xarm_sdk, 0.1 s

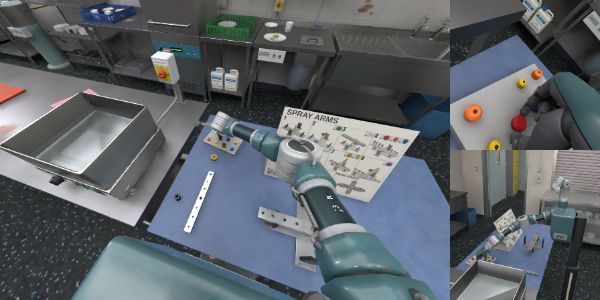R 639 210 32, 2 0 -100, 96 27 1, 14, tips 15 26 124, 15 66 125, 7 44 74, -10 40 66, -22 39 59. Base. Head 18 54. Camera 124 22 646, 56 18 -81, 30 -95 0
arm.set_servo_cartesian([639.4, 210.3, 31.9, 179.1, 0.2, 105.7])
arm.set_gripper_position(123)
arm.move_thumb(15.0, 25.8, 124.1)
arm.move_index(15.3, 65.8, 125.4)
arm.move_middle(6.7, 43.7, 74.1)
arm.move_ring(-9.9, 40.2, 66.1)
arm.move_little(-21.6, 38.7, 59.4)
base.move(0.0, 0.0, 0.0)
head.move(17.5, 53.7)

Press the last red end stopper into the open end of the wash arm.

arm.set_servo_cartesian([639.5, 210.5, 31.1, 179.2, 0.2, 105.6])
arm.set_gripper_position(68)
arm.move_thumb(14.9, 30.1, 124.1)
arm.move_index(15.3, 60.0, 125.5)
arm.move_middle(6.6, 43.6, 73.8)
arm.move_ring(-9.9, 40.4, 65.9)
arm.move_little(-21.3, 38.6, 59.4)
